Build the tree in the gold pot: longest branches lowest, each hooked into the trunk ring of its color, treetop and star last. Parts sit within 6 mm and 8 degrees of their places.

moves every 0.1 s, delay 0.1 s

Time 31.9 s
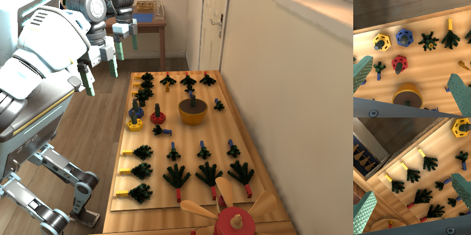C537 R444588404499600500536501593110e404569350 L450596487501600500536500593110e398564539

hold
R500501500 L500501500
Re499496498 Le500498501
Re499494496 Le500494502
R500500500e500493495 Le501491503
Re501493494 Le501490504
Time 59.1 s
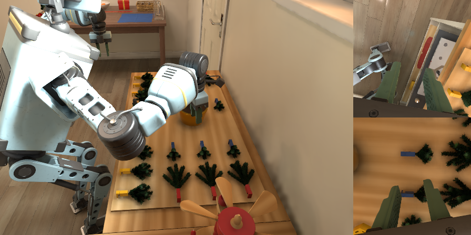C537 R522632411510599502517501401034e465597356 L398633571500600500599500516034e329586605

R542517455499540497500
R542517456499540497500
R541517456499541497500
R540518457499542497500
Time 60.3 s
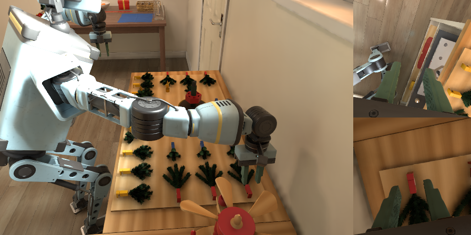C537 R559656366501598480400499492034e481596373 L398633571500600500599500516034e330586605

R501502502
hold
hold
R501508502
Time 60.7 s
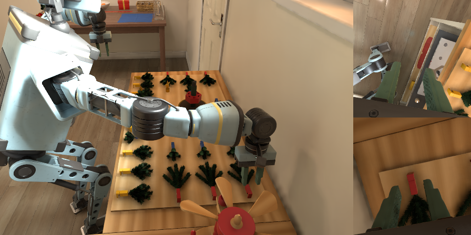C537 R559657366501598479400500494034e482596374 L398633571500600500599500516034e330586605

R501516504
R501523504
R501525503
R500519502
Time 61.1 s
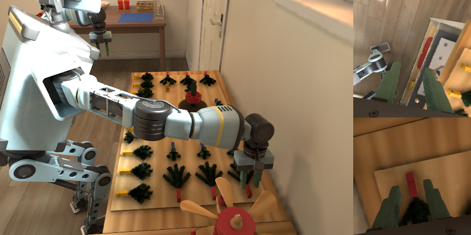C537 R560666368501598479400500494034e483599376 L398633571500600500599500516034e330586605

R500510501500500500466
hold
hold
R500500500
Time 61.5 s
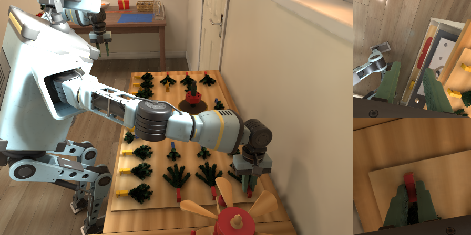C537 R560669368501598479400500494011e483600376 L398633571500600500599500516034e330586605

R500499500
R500494500
R500486501500499500500
R498468507500494500500
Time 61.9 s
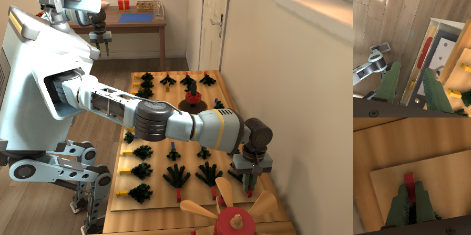C537 R560666368501598479400500493011e483599376 L398633571500600500599500516034e330586605

R496453516500486500500
R493453527500472500500
R491461536500460501500
R489470542500454501500
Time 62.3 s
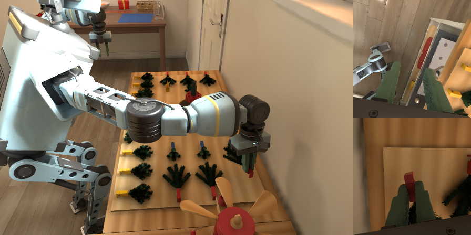C537 R557647379509598481411500455011e478595369 L398633571500600500599500516034e330586605

R489476545500452500500
R488481546500452500500
R487484547500452500500
R486486548500451501500e499494500 Le500500499
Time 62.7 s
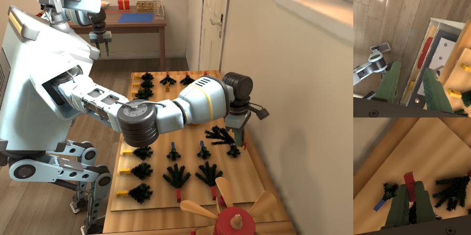C537 R553638399520598492463500407011e475594366 L398633571500600500599500516034e330586605

R486488548500452501500
R486489548501451500500
R485492548500451500500
R485492547500451500500
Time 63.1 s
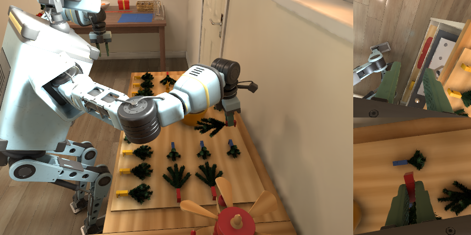C537 R547633420520598507534499406011e477592368 L398633571500600500599500516034e330586605

R484492547500451501500
R484494545500451501500e511491518
R485495544500450500500e512491520
R485495542500451500500e512493522
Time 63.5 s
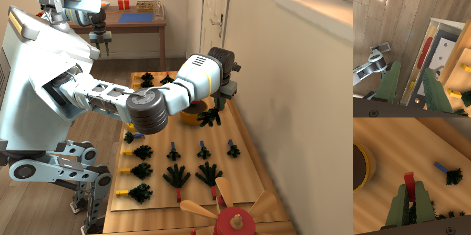C537 R541630440510598518589500454011e482589375 L398633571500600500599500516034e330586605

R484497541500450500500e513494525
R486498538500450500500e513494528
R486500535500449500500e513496530
R487501531500450500500e512497531
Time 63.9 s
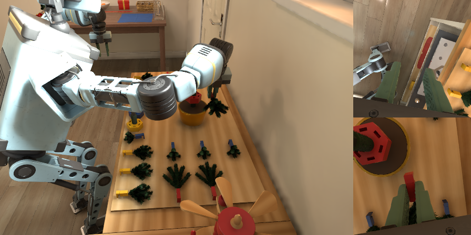C537 R535629456494598520596500527011e488586387 L398633571500600500599500516034e330586605

R489502528500450500500e511497533
R491505522500453500500e509499530
R493506515500459500500e507500525
R496506508500472500500
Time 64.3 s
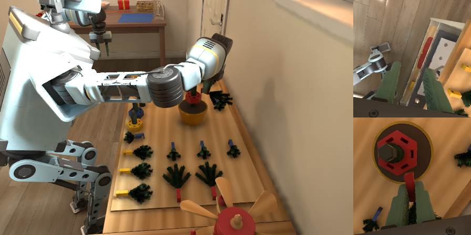C537 R531631466482598511556501583011e493586400 L398633572500600500599500516034e330586605

R499505503500485499500
R500503500
hold
R500500500500500500500
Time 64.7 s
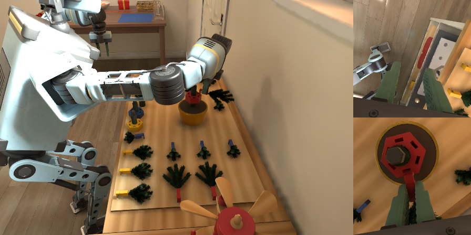C537 R530632467482598509545500589011e493586402 L398633571500600500599500516034e330586605

hold
R499501500
R497502498
R496504497500500501500
R497504498
R499503499
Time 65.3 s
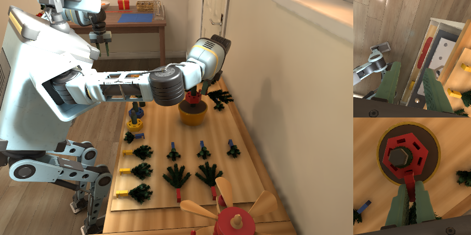C537 R529634467481598509545500589011e493587400 L398633571500600500599500516034e330586605

R500502500
R500503500
R500506500
R500507500
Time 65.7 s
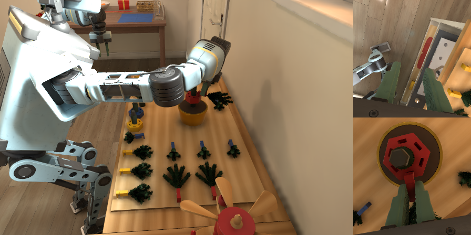C537 R529635467481598509545501589011e493588400 L398633571500600500599500516034e330586605

R500505500
hold
hold
hold
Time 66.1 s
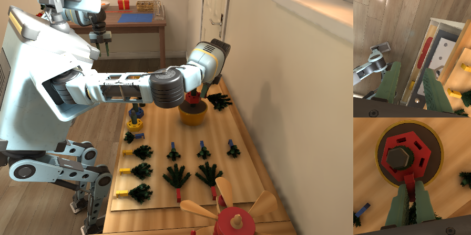C537 R529637467481598509545501589011e493588400 L398633571500600500599500516034e330586605

R500506500
R500512500
R500511500
R500505500500500500513
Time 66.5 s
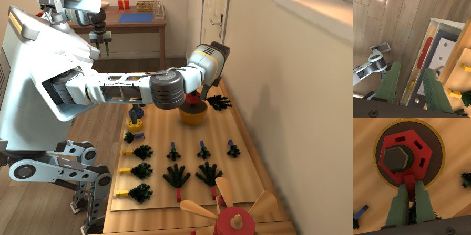C537 R529640466480598509545500589011e493589400 L398633571500600500599500516034e330586605

hold
hold
hold
R500498500500500499510
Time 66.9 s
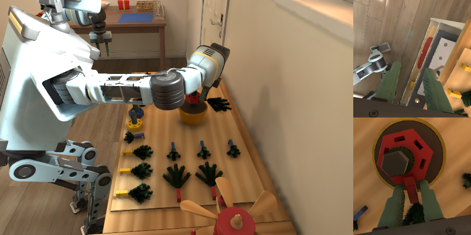C537 R529641467480598509545501589024e493590400 L398633571500600500599500516034e330586605

R500493500
R500487497500501500500
R501478485500508501500
R501473471500518501500
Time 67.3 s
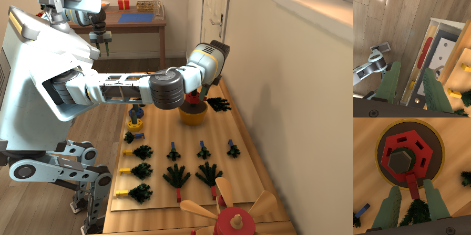C537 R529635464481598510549501587034e492588398 L398633572500600500599500516034e330586605

R502481460501532501500
R502493456501542501500
R503501455501547501500e478505453
R504505456501548501500
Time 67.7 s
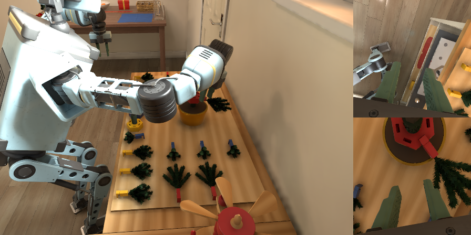C537 R530630446489597520588500547034e484589379 L398633571500600500599500516034e330586605

R504508455502548501500
R503509456502548501500
R504510455501548500500
R504511455501548500500
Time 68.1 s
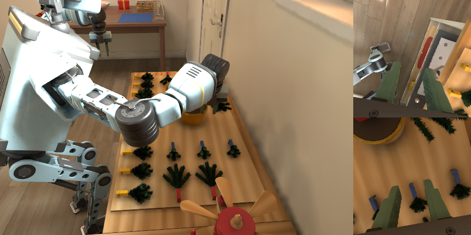C537 R531634426506597524597500476034e472595362 L398633571500600500599500516034e330586605

R504512456501548500500
R504512456501549500500
R504513456501549499500
R503513456501549499500e478511485 Le501500500
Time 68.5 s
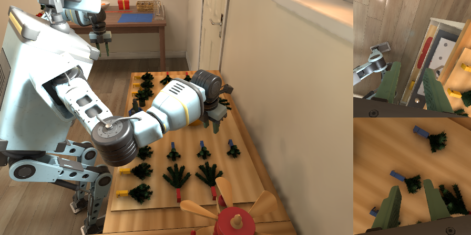C537 R532640407522596515557500418034e460599352 L398633571500600500599500516034e330586605

R503513457500549499500e482512489
R502513459500548499500
R501514459500549499500
R500514460499550499500
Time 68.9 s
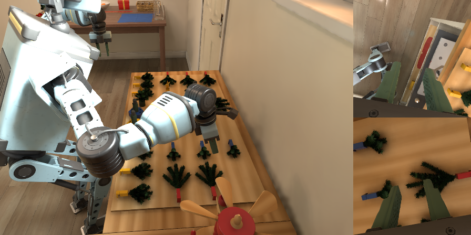C537 R532645389528596497487500401034e453603348 L398633571500600500599500516034e330586605

R500514462499550499500
R500513465499549499500e502501502
R499513469499549499500e507501504
R498513473499549499500e510498506
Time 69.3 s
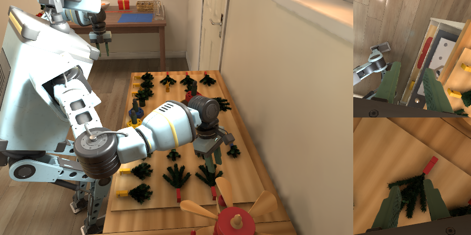C537 R532651373519595477423500436034e454603348 L398633571500600500599500516034e330586605

R497513478498546499500e512498508
R497512483498541499500
R498509491499528500500
R499507496500515500500
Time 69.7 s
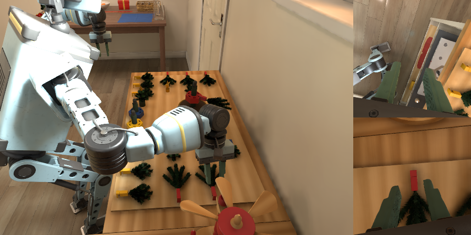C537 R530656366503595468401500489034e458601351 L398633571500600500599500516034e330586605

R500503500500506500500
R500501500
hold
hold
R500508500
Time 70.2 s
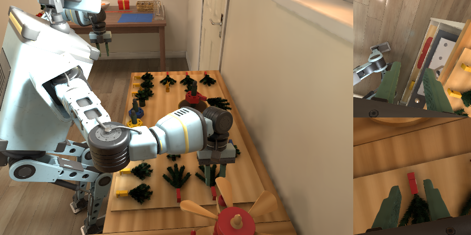C537 R530657366502595467400500494034e459601352 L398633571500600500599500516034e330586605

R500516500500499500500
R501523500
R500525500
R500518500
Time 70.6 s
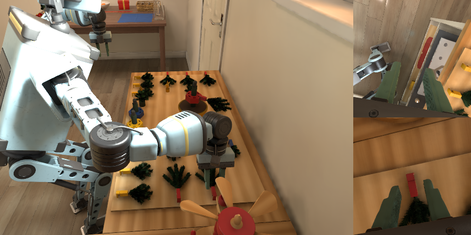C537 R530665366502594467400500493034e460601352 L398633571500600500599500516034e330586605

R500509500500500500466
R500504500
hold
hold
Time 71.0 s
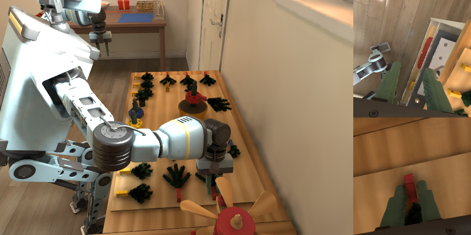C537 R530668366502594467400500493011e461601353 L398633571500600500599500516034e330586605

R500499500
R500494500
R500486501500499500500
R500469507500495500500
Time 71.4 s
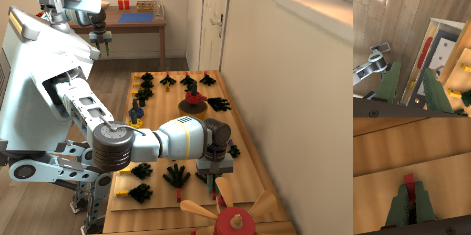C537 R530667366502594467400500493011e460601352 L398633571500600500599500516034e330586605

R499454515500489500500
R498451527500477500500
R498457539500466500500
R497465547500459500500e501500502
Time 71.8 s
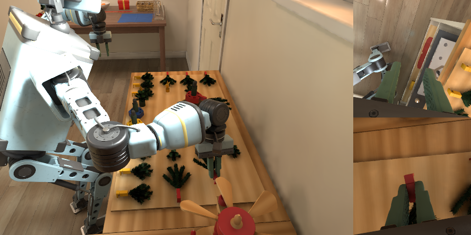C537 R530648374511595469405500468011e459600351 L398633571500600500599500516034e330586605

R496473551500457500500e504500503
R496479553500456500500e506498505
R496483554500456501500e509496507
R495485555500456501500
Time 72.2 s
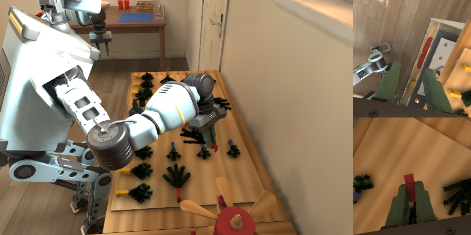C537 R529637397527594481444500417011e462599353 L398633571500600500599500516034e330586605

R494487555501456500500
R493489555501455500500
R493491554500455500500
R493493553500455500500
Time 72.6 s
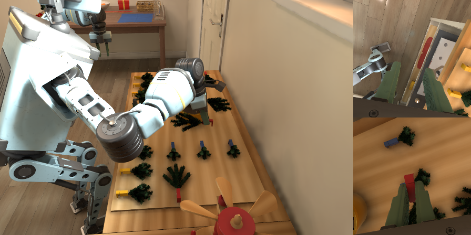C537 R527631420532595502507500400011e468596358 L398633571500600500599500516034e330586605

R492495553501454500500
R491496550501455500500e516490518
R491497547500455500500e516489520
R491499544500453500500e517490523
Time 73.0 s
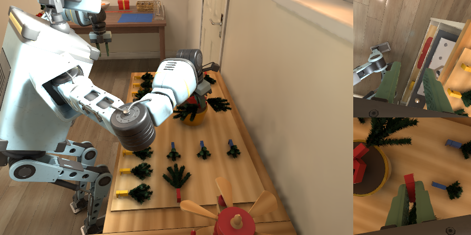C537 R524629443523595522569500427011e475592366 L398633571500600500599500516034e330585605

R492502539500453500500e516493522
R493503531501456499500
R494506523501461500500
R496507513500473500500
